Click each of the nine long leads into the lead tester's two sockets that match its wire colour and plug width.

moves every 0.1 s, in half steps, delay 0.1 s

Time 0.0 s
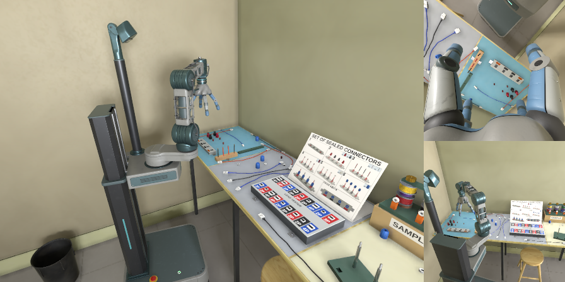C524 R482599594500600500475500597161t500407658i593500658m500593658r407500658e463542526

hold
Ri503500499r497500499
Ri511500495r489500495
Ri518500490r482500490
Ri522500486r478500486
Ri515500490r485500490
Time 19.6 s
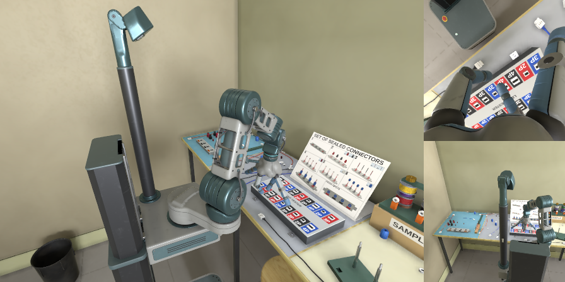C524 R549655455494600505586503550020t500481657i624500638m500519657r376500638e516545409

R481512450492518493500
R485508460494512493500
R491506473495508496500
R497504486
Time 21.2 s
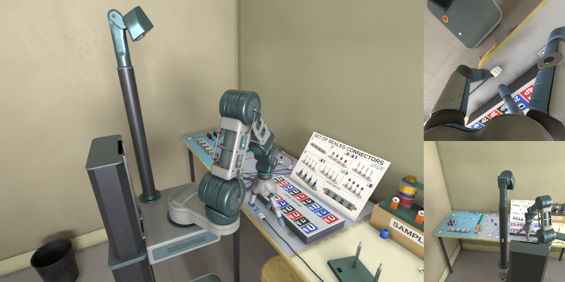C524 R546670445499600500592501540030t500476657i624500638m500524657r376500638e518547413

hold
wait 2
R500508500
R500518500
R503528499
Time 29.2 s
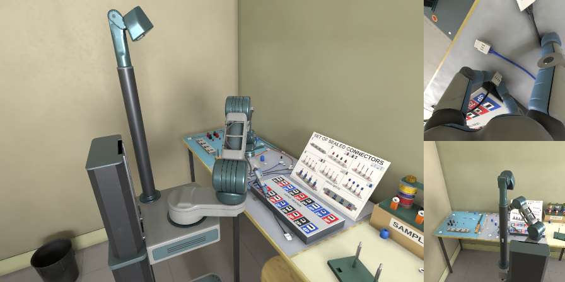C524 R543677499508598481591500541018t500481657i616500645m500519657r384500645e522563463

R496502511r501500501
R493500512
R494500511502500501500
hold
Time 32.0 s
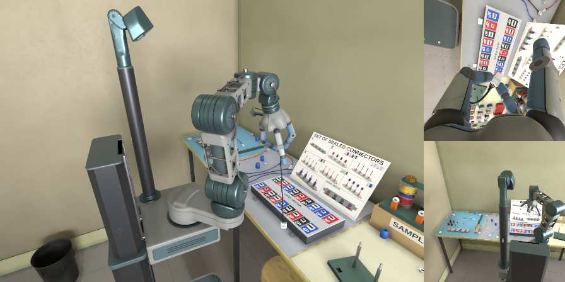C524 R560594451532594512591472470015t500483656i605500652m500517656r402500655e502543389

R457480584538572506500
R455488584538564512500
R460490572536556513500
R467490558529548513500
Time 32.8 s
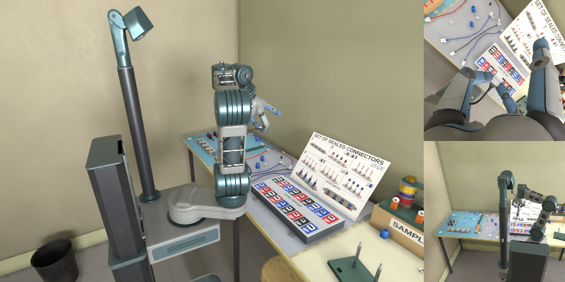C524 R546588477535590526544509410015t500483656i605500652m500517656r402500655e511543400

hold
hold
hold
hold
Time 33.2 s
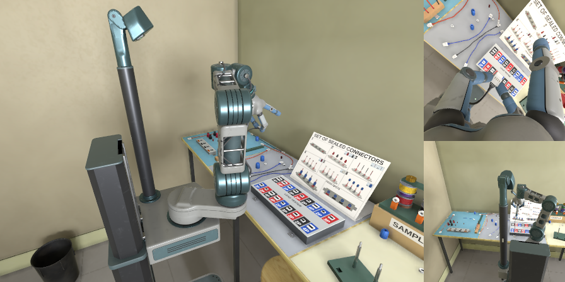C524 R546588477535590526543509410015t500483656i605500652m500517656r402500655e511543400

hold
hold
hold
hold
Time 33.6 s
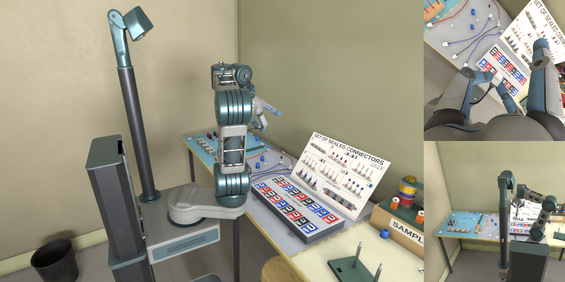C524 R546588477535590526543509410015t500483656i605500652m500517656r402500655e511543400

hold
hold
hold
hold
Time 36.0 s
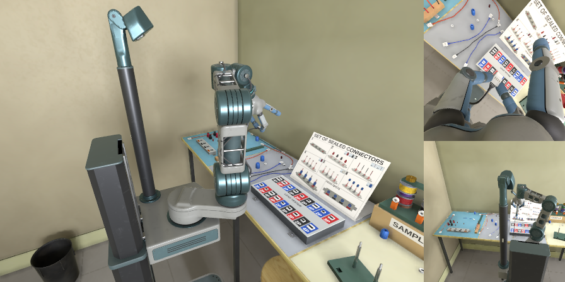C524 R546588477535590526543509410015t500483656i605500652m500517656r402500655e511543400

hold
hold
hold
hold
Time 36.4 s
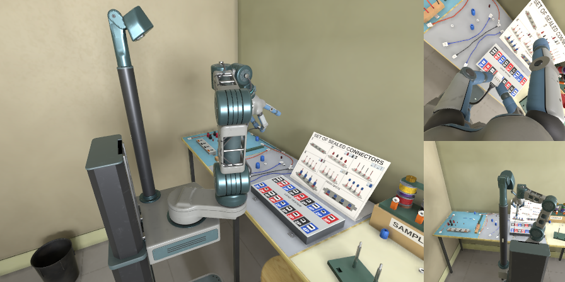C524 R546588477535590526543509410015t500483656i605500652m500517656r402500655e511543400

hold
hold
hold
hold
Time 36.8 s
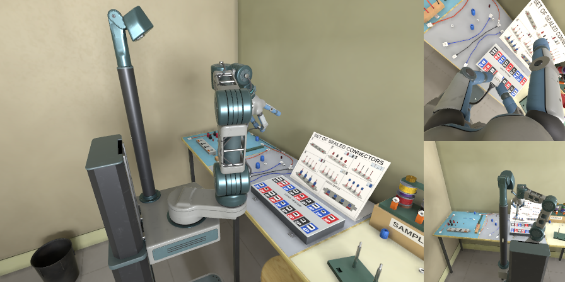C524 R546588477535590526543509410015t500483656i605500652m500517656r402500655e511543400

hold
R500512500498502506500t500516491m500475485r501500501
R500526500494502511500t500512494m500481489
R502546501488500515500t500510496m500485492
R504562506484498520500t500508497m500487494
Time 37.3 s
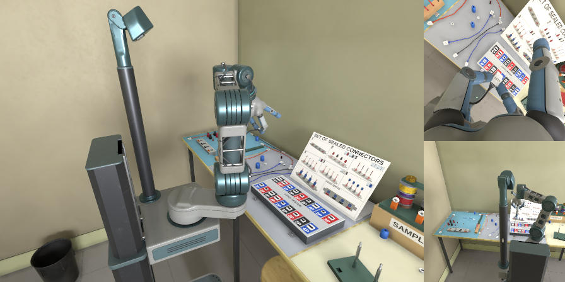C524 R546592477531592523542508410015t500483656i605500652m500517656r403500656e510543401

R517576517483500521500t500507497m500489495
R533584532486500520500t500506497m500491496
R548580548487500518500t500505498m500492496
R561572559487500517500
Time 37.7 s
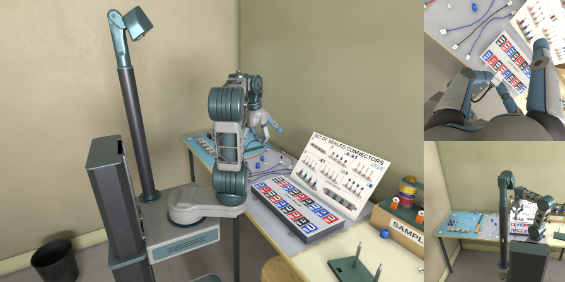C524 R550609482517598511541503409016t500483657i605500652m500518657r403500656e510542413

R567566566492500510500t500504498m500493497r499500499
R569564565496500505500i501500499r498500499
R572562557498500506500r497500498e560530583
R578560553496500509500r497500498
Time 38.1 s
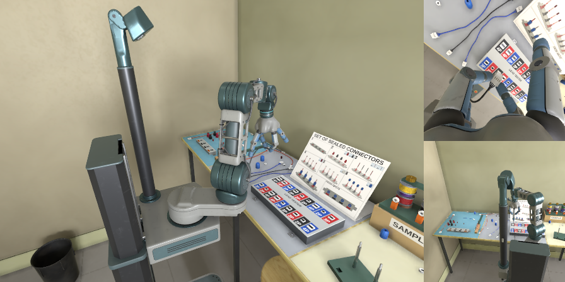C524 R563623495509600504541500409017t500482657i606500652m500518657r402500656e522546435

R585562547494500515500i499500500m500494497r497500498
R584568545491500524500r497500499
R569582533488500532500i498500501
R548594520487500534500i498500501r498500499
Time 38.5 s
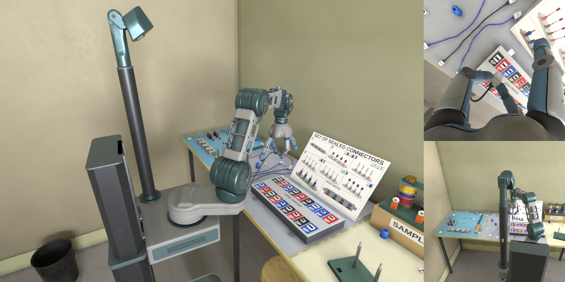C524 R580637504494600497541500409017t500482657i605500652m500518657r398500654e541559454

R522596509485500533500
R506592502486500531500
R489576494491500524500e542562542
R475556486494500515500
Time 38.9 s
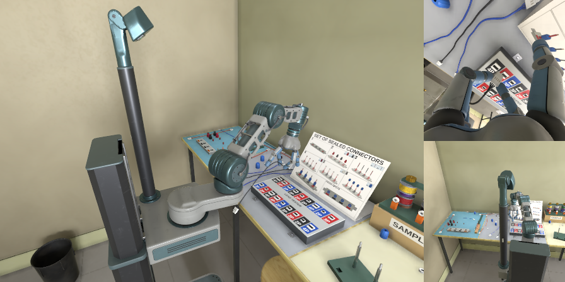C524 R583656505470595486541500409017t500482657i603500653m500518657r397500653e555576468

R474534484496502509500i501500500r499500500
R479520488
R489510496499500502500
hold
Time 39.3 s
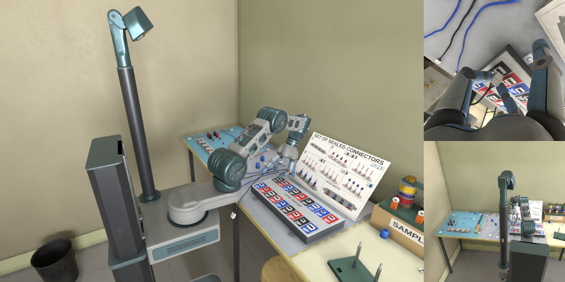C524 R578663503464592484541500409017t500482657i604500653m500518657r396500653e555577467

Ri501500499
hold
hold
hold
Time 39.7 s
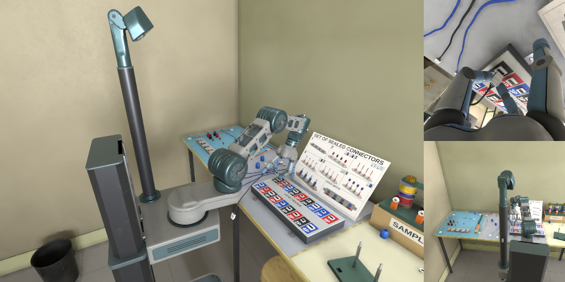C524 R578663503464592484541500409017t500482657i605500652m500518657r396500653e555577467

R498504499
R496508499498498499500
R495508496496496499500
R494508498
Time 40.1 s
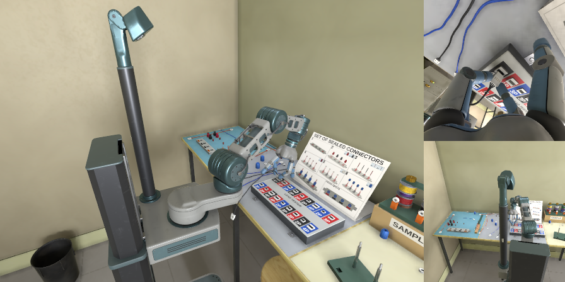C524 R577664502465592483542499409017t500482657i605500652m500518657r396500653e555577467

R498510499
R500512500
R506506502
R509500504
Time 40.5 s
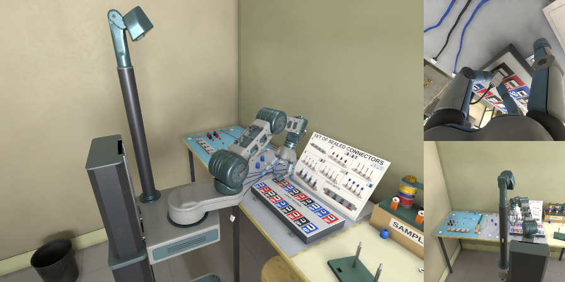C524 R577666502465592482543498410017t500483657i605500652m500518657r396500653e555578467

R513498505
R513500505502500501500
R512498507
R512498507
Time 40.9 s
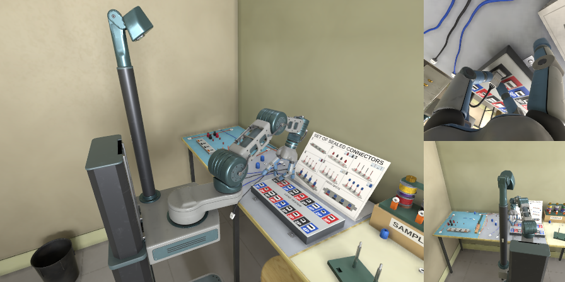C524 R579666503465592483543499409017t500483657i605500652m500518657r396500653e556580468

hold
R504500501
hold
hold
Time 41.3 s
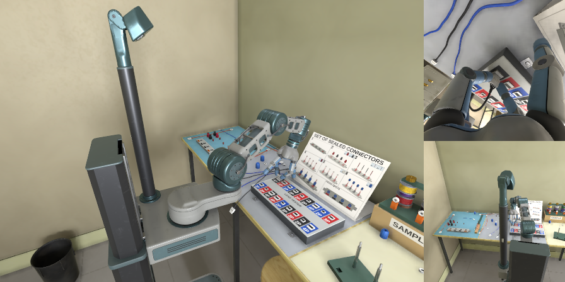C524 R580665504465592483543499409017t500483657i605500652m500519657r396500653e556580469

hold
hold
hold
R502502501t500506498m500491496r499500499
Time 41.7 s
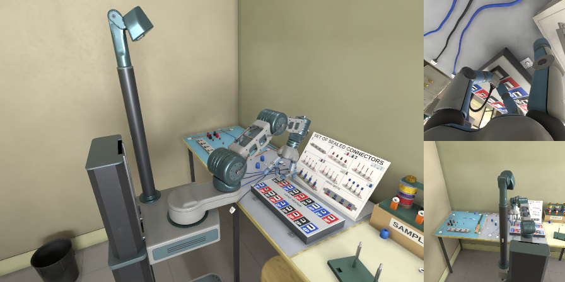C524 R580665504465592483542499409017t500483657i605500652m500519657r396500653e556580469

R501504503t500512494i501500499m500480490r498500498
R499508502t500520488i499500500m500469480r500500499
R498514499t500521487i496500502m500467478r503500502
R498518499i494500503r505500503
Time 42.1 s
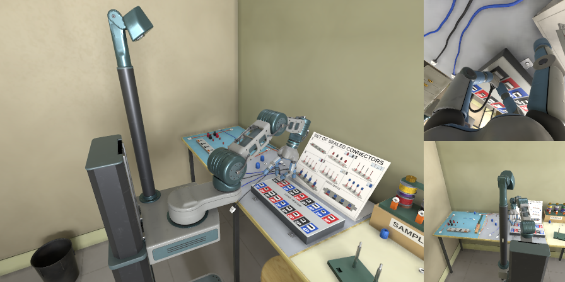C524 R580666504465592483542499409015t500484656i605500652m500518657r395500652e557581469

R498522499i495500503r505500503
R497518501i496500502r505500502
Ri497500502
hold
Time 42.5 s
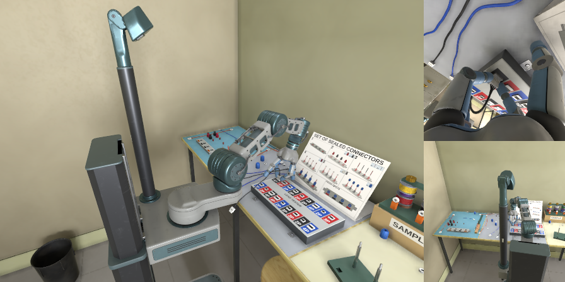C524 R580668504465592483542499409014t500484655i600500655m500517656r401500655e557582469

hold
hold
hold
R496506499505500493500
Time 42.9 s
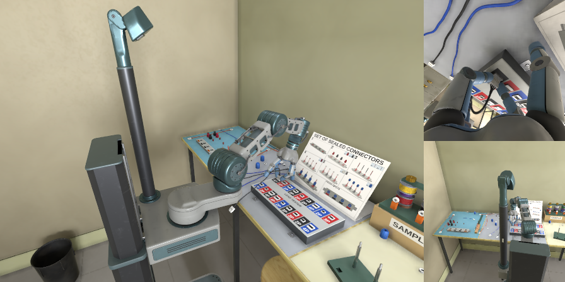C524 R580668504465592483542499409014t500484655i598500656m500517656r402500655e557582469

R496502500508500484500m500468479e478478457
R494502498512500479500t500514493i506500496m500476486r494500497
R494502498512500481500t500502499i515500491m500492496r486500492
R496502499507498488500t500494502i519500488m500505501r481500488
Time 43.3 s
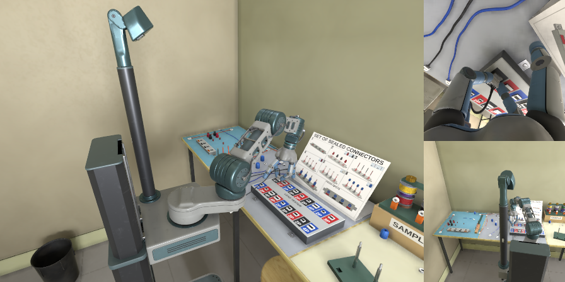C524 R580668503477597489542500409016t500483656i603500653m500518656r397500652e552576461

R498500499502498494500t500493502i519500487m500506501r484500490
R501492503502500494500t500493501i514500489m500507501r489500492
R507480505505500491500t500496501m500504501r492500494
R515468506508500484500t500499500m500501500r494500495
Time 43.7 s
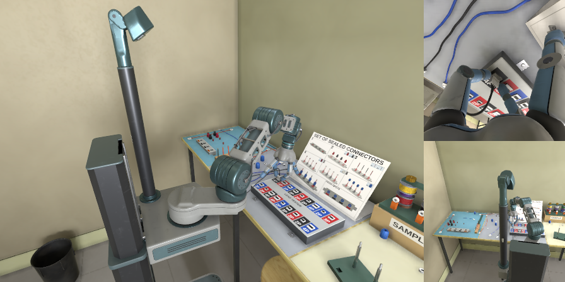C524 R580666504483598492542500409030t500476658i622500639m500524657r380500641e549574459

R522460509510500480500t500501500
R531450514512500475500
R543444521516500470500
R553436524517500468500
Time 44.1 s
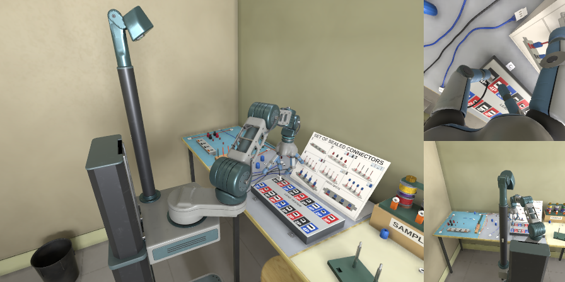C524 R588656507500600501542500409029t500476658i624500638m500524657r376500638e544567455

R558432526515500467500
R558428526511500470500
R554424527509500478500e492496503
R545420522
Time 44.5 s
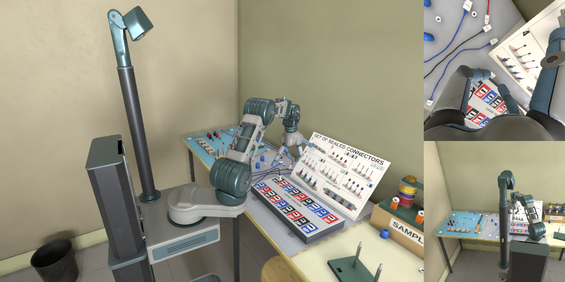C524 R600641513520597510542500409029t500477658i624500638m500524657r376500638e540563453

R533422515500500500500
R520430510497500507500
R511442506494500511500
R504466501
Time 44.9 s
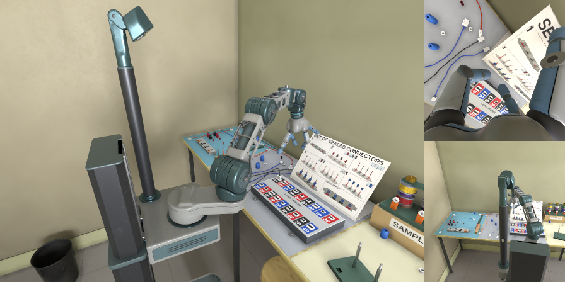C524 R605625515517598508542500409029t500477658i624500638m500524657r376500638e543564459

hold
R501498498500500500500
R501500498
hold
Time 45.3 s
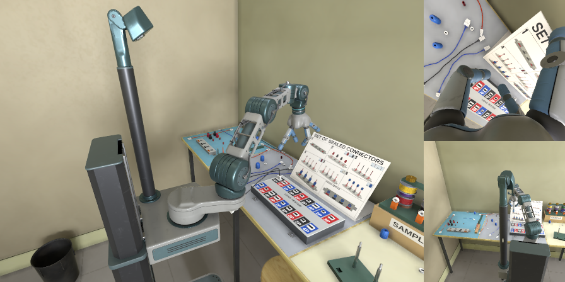C524 R605624515516598508542500409029t500477658i624500638m500524657r376500638e543564460

hold
B496500500
B484500500
B473500500
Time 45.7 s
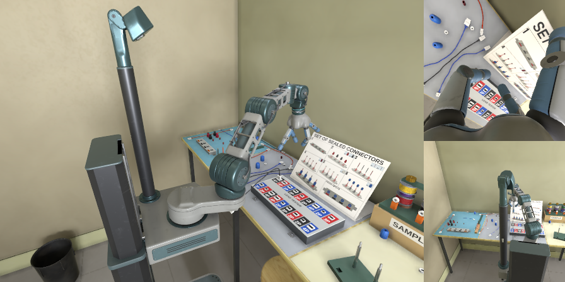C524 R603625514516599507542500409029t500477658i624500638m500524657r376500638e541565459

R494494498500500500500 B471500500
B480500500
hold
hold
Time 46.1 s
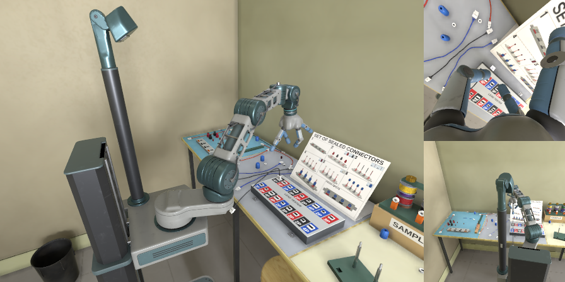C524 R594624511516598508542500409029t500477658i624500638m500524657r376500638e533565456

hold
hold
hold
hold
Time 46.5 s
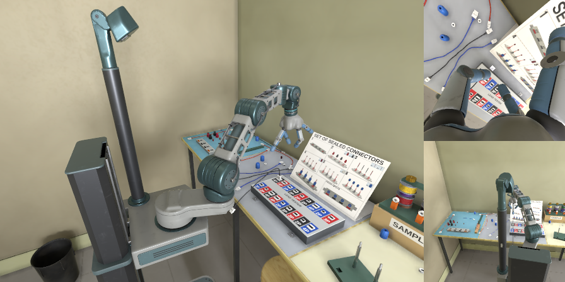C524 R595624511516598508542500409029t500477658i624500638m500524657r376500638e533565456

R486498492500494500500t500499500
R468496483499488502500
R450494474499480504500
R435494469499474504500
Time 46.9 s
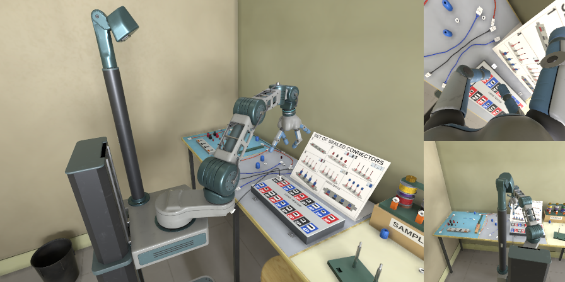C524 R589623508514599508550500413030t500476658i624500638m500524657r376500638e530561451

R417492460496468505500
R403488452495462507500
R391490448495456507500
R388490447495452507500
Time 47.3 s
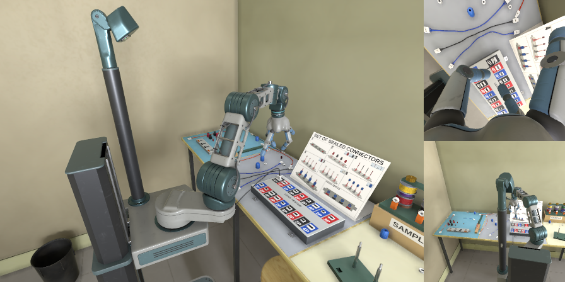C524 R569622499509599508571499430030t500476658i624500638m500524657r376500638e520552436

R386490444493442508500
R390492447488432508500
R401496452486424508500
R411498458485420505500
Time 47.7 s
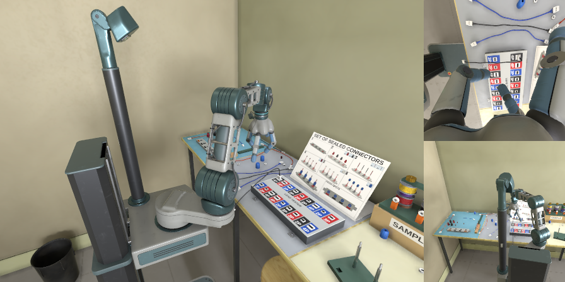C524 R546620488502600504595499470030t500476658i624500638m500524657r376500638e509546423

R419498461486418503500
R422498462484418503500
R422500462485418501500
R422500464486418497500
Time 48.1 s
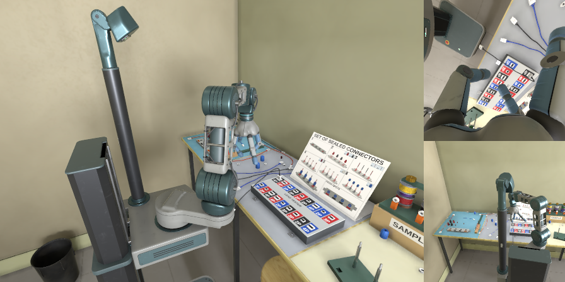C524 R529620479502600495596500530030t500476658i624500638m500524657r376500638e502543416

R420500463488418493500
R421500461488418493500
R426510463488418491500
R436524467491420490500e498500471
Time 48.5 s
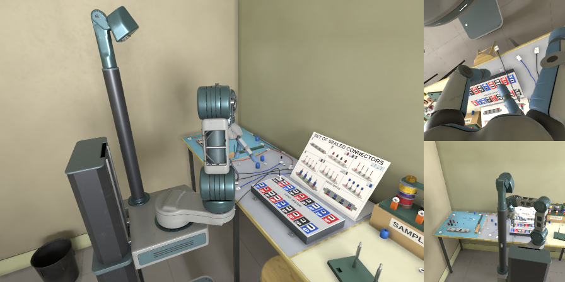C524 R513621471512599491562499579030t500476658i624500638m500524657r376500638e499542408

R455560477493426489500
R480596486495434490500
R503616499497448492500
R517620506498460495500
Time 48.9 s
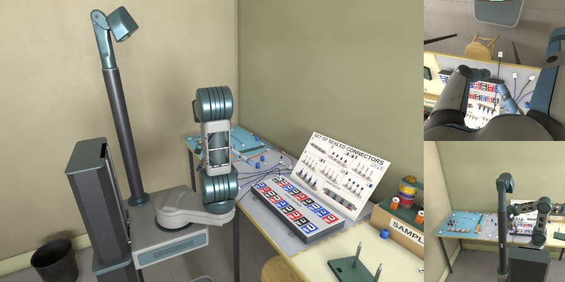C524 R508639468524597496517500598030t500476658i624500638m500524657r376500638e498542408

R521622506499466497500
R523622507501466496500e482516575
R521614506501468496500e482526576
R519600505503472497500e486534572
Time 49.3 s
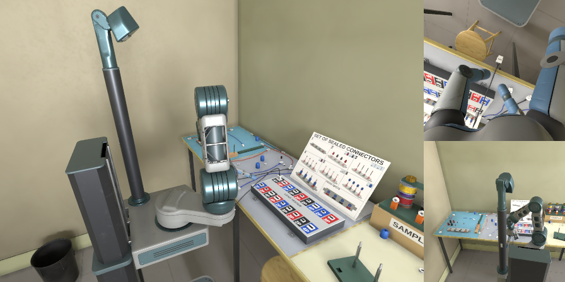C524 R512664469528596501492501600030t500476658i624500638m500524657r376500638e495546424

R517582506503478499500e492536559
R513564505503484499500
R509544504503488499500
R506528502503492499500
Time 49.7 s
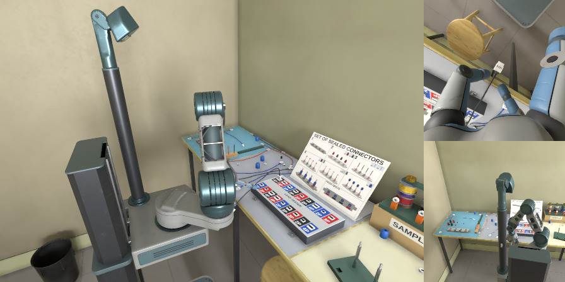C524 R515679470529596506478501598030t500476658i624500638m500524657r376500638e494552435

hold
R502504501
hold
R500500500
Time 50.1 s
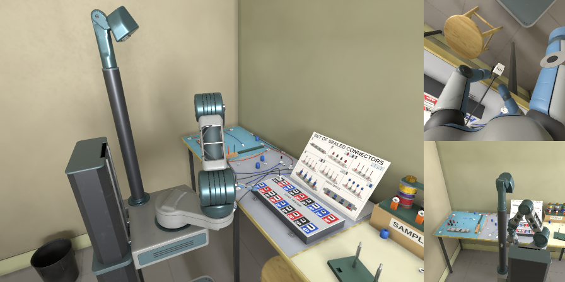C524 R516680471529595507477500597030t500476658i624500638m500524657r376500638e494553437

hold
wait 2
R500508500
R500516500
R499524502
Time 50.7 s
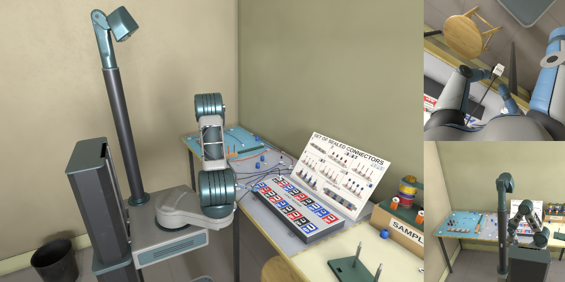C524 R516682470529595507477500597030t500476658i624500638m500524657r376500638e494554438

R499528502501498503500
R498526499
R499522497
R500516500
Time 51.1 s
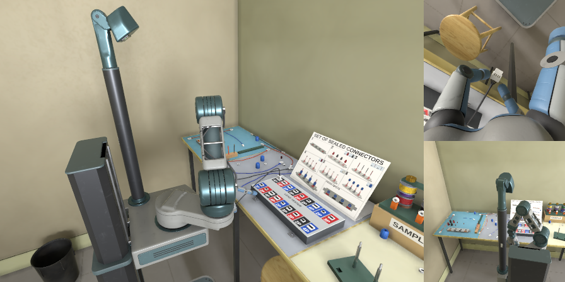C524 R515687471528596508476499597030t500476658i624500638m500524657r376500638e494557443

R500510500
R500504500
hold
hold
Rt500505500m500495500
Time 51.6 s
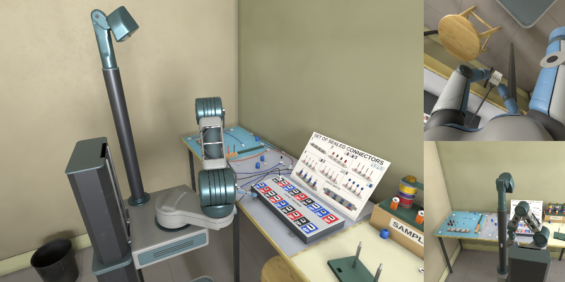C524 R515689471528596508476499597030t500476658i624500638m500524657r376500638e494558444

hold
Rt500505500m500495500
Rt500506500m500495500
Rt500503500m500499500
